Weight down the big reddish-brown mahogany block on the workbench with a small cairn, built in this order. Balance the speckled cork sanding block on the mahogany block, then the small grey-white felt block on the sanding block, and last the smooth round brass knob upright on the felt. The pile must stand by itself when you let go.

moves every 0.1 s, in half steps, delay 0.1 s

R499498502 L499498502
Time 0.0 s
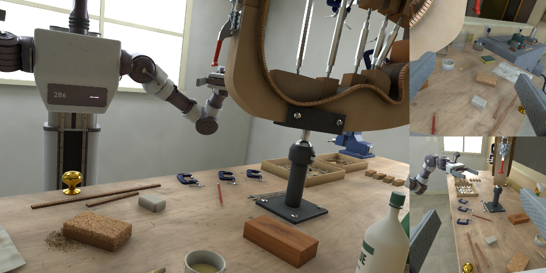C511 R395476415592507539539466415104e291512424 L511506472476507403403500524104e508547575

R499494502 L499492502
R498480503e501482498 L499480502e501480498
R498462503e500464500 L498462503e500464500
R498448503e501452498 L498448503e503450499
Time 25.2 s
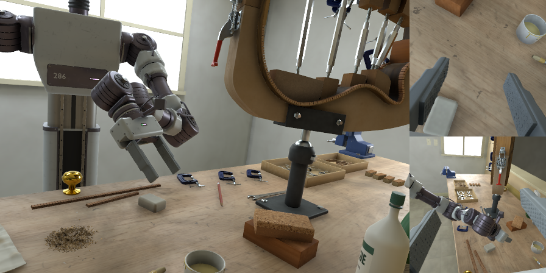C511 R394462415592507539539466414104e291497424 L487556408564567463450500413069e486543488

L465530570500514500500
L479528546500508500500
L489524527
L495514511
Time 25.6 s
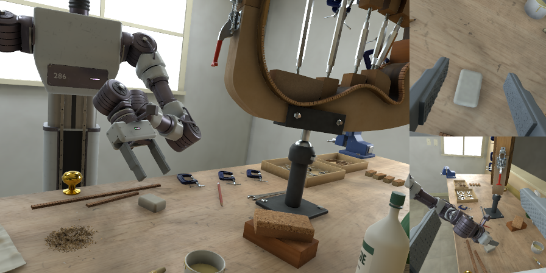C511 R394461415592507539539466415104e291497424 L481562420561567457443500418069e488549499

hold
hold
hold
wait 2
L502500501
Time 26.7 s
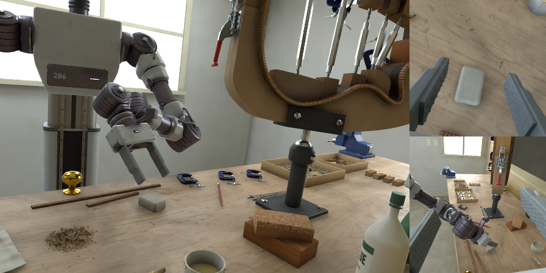C511 R394462415592507539539466414104e291497424 L480563420561567458443500418069e488550500

L502536504
L502550504
L501552503
L501542503
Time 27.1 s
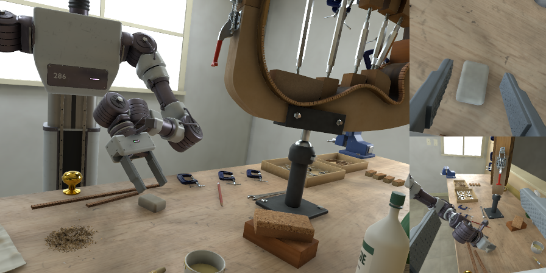C511 R394462415592507539539466414104e291497424 L481569420560567457442500418059e490550502

L501530503501500503474
L501516503
hold
L501502503
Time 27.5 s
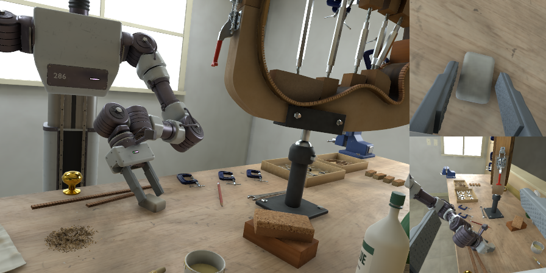C511 R394461415592507539539466414104e291497424 L480576420560568458442500418043e490550504

hold
hold
hold
hold
L502486501500500500497
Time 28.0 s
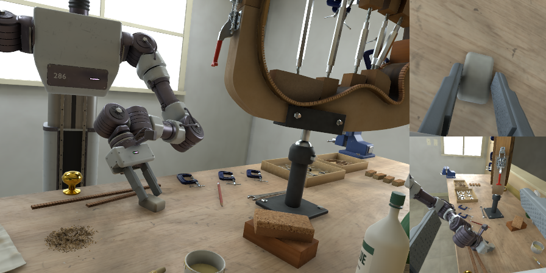C511 R394462415592507539539466414104e291497424 L480577420560568457442500418036e490550504

L507468500
L527444492
L548430482
L574428473
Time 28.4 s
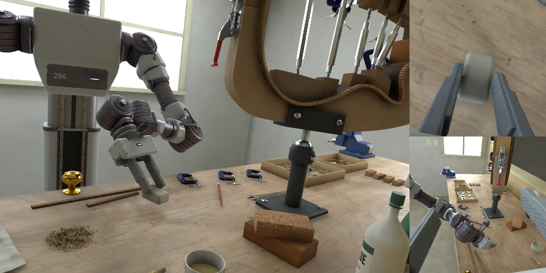C511 R394462415592507539539466414104e291497424 L484569419560568458442500419035e490551504

L591438465
L605450460498496499500
L607460459498492499500
L612466460499480497500
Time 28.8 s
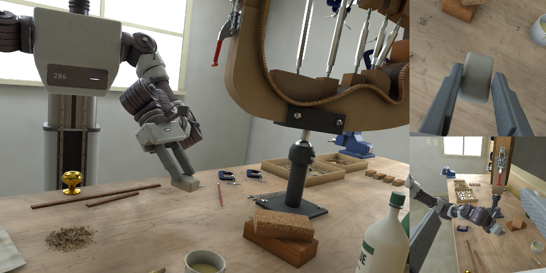C511 R394462415592507539539466414104e291497424 L502558411560568459443500418035e490549501

L612472462499468497500
L615476459498460499500
L615484459498458499500
L612490460498458499500
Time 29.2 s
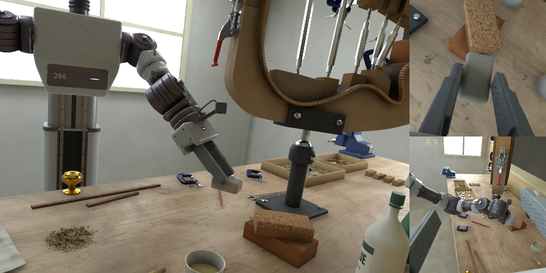C511 R394461415592507539539466414104e291497425 L521554404567568470459501409035e494538492

L606496461498460499500
L591500465498466499500
L574502473498472499500
L553506483498482499500
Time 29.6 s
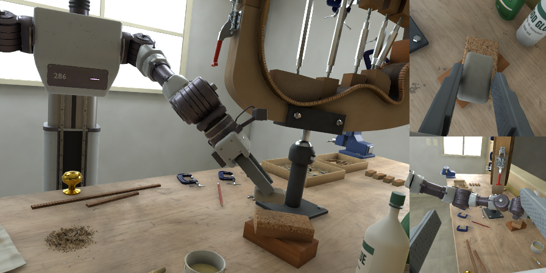C511 R394462415592507539539466414104e291497425 L542553395572568490485501401035e493521477

L536508490498490499500
L518508498
L508502503498498499500
hold
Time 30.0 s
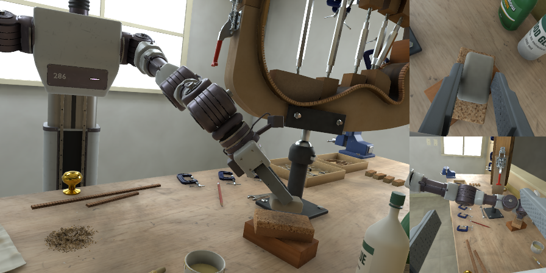C511 R394462415592507539539466414104e291497425 L550555392573568496494501400035e486511468

hold
hold
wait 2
L499498509
hold
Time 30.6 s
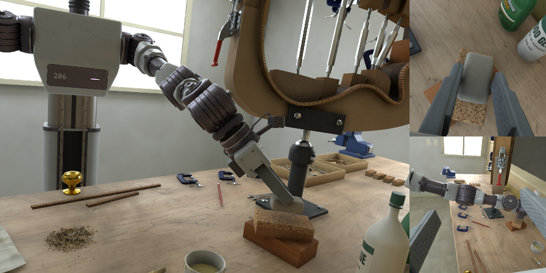C511 R394462415592507539539466414104e291497425 L551556392573568496495500400035e486511467

L499498509
hold
hold
hold
L499508504
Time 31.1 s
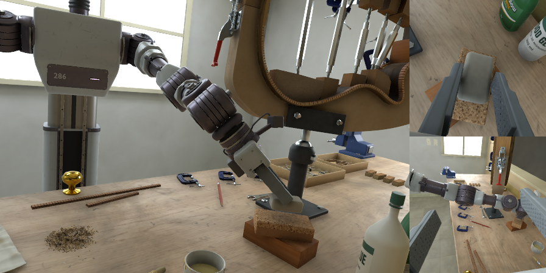C511 R394461415592507539539466414104e291497425 L550556392573568496495500400035e487511468

L499518504
L498522506498500499500
L498518506
L499512504
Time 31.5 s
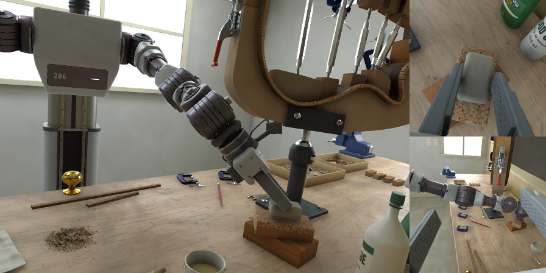C511 R394462415592507539539466414104e291497425 L550559392574568496495500400035e486512468

L499506504
L498500506
hold
hold
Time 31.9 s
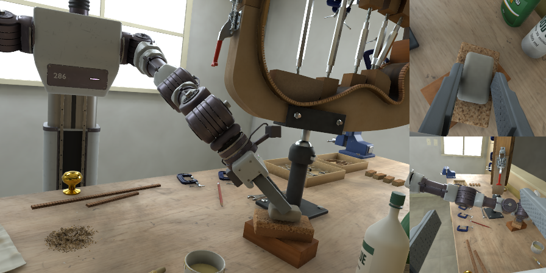C511 R394461415592507539539466414104e291497425 L550560392574567496495500400035e485512467

hold
L500500507499500502530
hold
hold
hold
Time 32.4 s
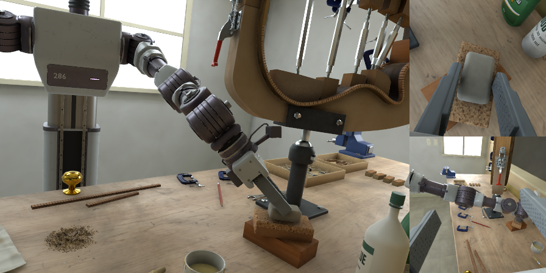C511 R394462415592507539539466414104e291497425 L551561392573568496495499400043e485513468

hold
hold
hold
hold
L491490506500500500512
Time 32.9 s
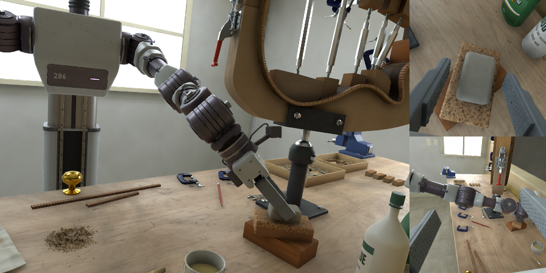C511 R394461415592507539539466414104e291497425 L551561392573568496495499400065e485513468

L477480506
L446478509
L414486512
L393496512
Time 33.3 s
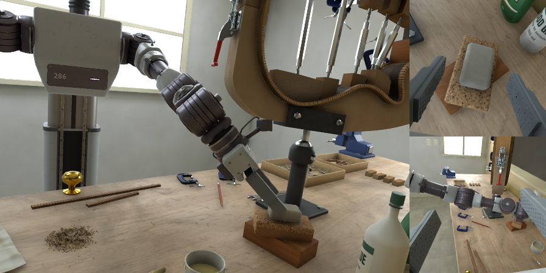C511 R394462415592507539539466414104e291497425 L543558393573568496495499400077e487516470

L385502509500504500500
L380508506500514500500
L380512503499524497500
L380516503499532497500
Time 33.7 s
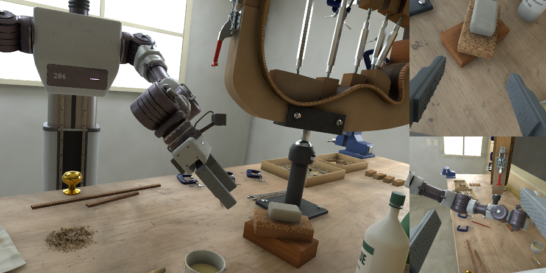C511 R394462415592507539539466414104e291497425 L520558394573568491488499401077e486525474

L379516500498538499500
L379518500498540499500
L377518499498540499500e489530517
L378518502498540499500e489524512
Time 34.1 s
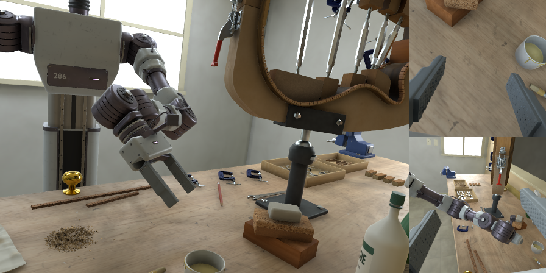C511 R394461415592507539539466415104e291497424 L496562394569566471463498407077e484535479

L378516505499540497500e486522510
L377514511498540496500
L377512514497540498500
L377510521498540499500
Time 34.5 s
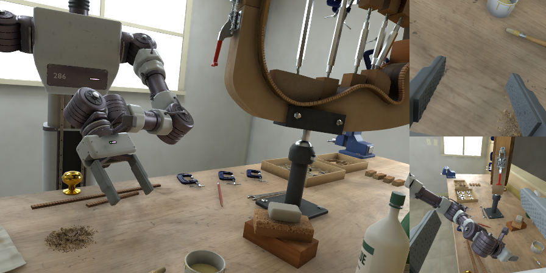C511 R394462415592507539539466414104e291497424 L471565394560564452439498421077e482539481

L377506528498542499500
L382500539498540499500
L392496550498540499500
L405486569498540499500
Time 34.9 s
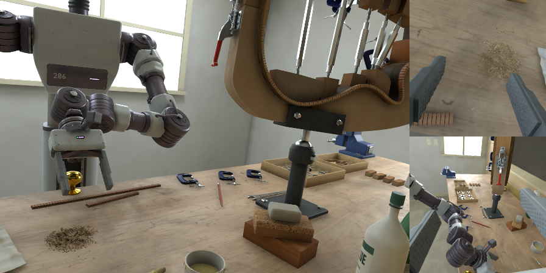C511 R394462415592507539539466414104e291497424 L447566401545563437420498441077e479542483

L421476584497540498500e516512526
L441468595497538498500e525512534
L456468601499536497500e527514538
L468474594499530497500e521516536
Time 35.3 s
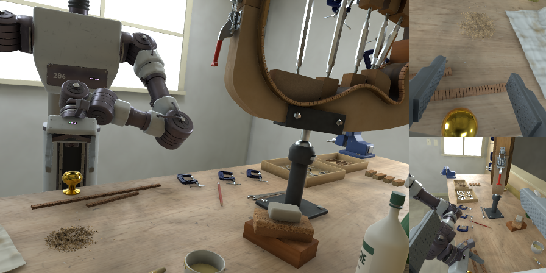C511 R394461415592507539539466414104e291497424 L433562415530561426408499462077e482545488

L476480578498522499500e514510526
L483492554500512500500e509506516
L493502532e504502508
L498506513e501502503
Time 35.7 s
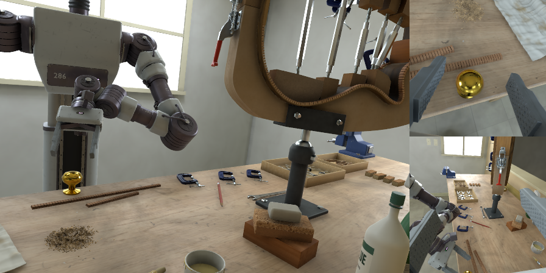C511 R394461415592507539539466414104e291497424 L427558431517560422402499478077e486547493

L500502507
hold
hold
hold
hold
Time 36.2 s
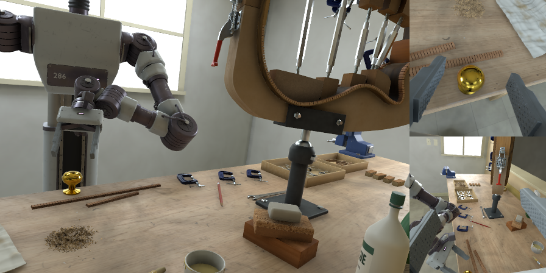C511 R394462415592507539539466414104e291497424 L427559432518561422403499478077e485547493

L502500501
L503500499
L503500499
hold
hold
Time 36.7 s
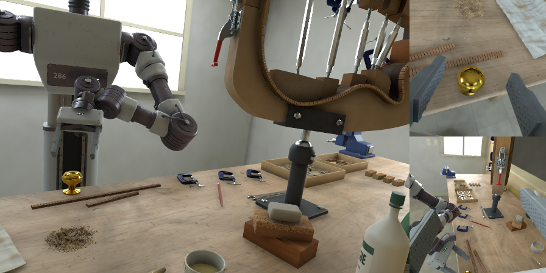C511 R394462415592507539539466414104e291497424 L427559432518561422403499477077e486547494

L502516497498502499490
L504536491
L507550486
L506552485
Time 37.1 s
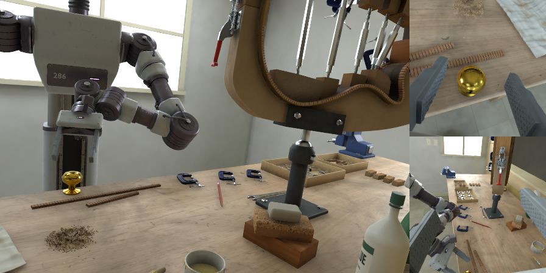C511 R394461415592507539539466414104e291497424 L427562430517560422402500478069e487546494

L505542489
L504530493500500500469
L501516498
L500508500
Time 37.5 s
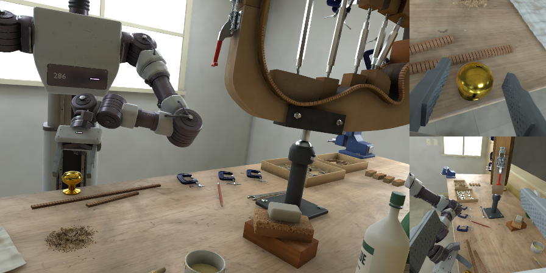C511 R394462415592507539539466414104e291497424 L428571427518560422402500478063e490543492

hold
hold
hold
L503488502500500500490
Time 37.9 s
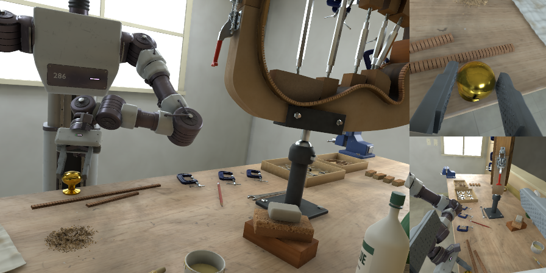C511 R394461415592507539539466414104e291497424 L428572427517560422402500478047e490542491

L507470500
L522442493
L541424486500500500500
L567424473
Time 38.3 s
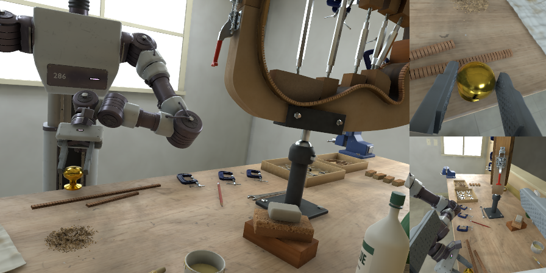C511 R394462415592507539539466414104e291497424 L430567426517560422402500478046e489545495

L588436463e510524550
L601450455e496532553
L612462452e468546548
L618476454497488498500e467534524
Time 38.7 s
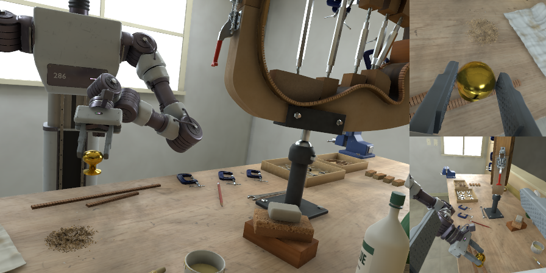C511 R394461415592507539539466414104e291497424 L445554419517561423402500479046e489552506

L621484454497474498500e492504497
L618488457498464499500e531470475
L617490459498460499500
L615492462498458499500
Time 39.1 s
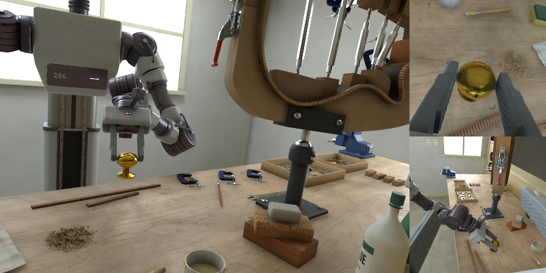C511 R394461415592507539539466414104e291497424 L468551410528561425406500465046e486555507

L613488465498458499500
L609488470500458500500
L608486472500458500500
L607486474500458500500
